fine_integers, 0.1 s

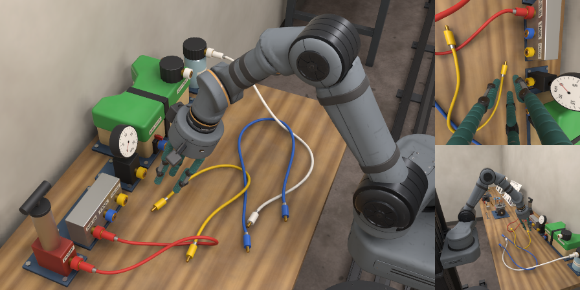R 559 128 70, 35 9 -93, 72 61 33, 36. Base. Camera 163 832 989, 26 -65 -71, -92 -38 1
55865,12804,7016,12347,25541,3421,3627,0,0,0

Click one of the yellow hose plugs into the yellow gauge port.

56250,13181,6516,12550,25956,2980,3624,0,2,-1
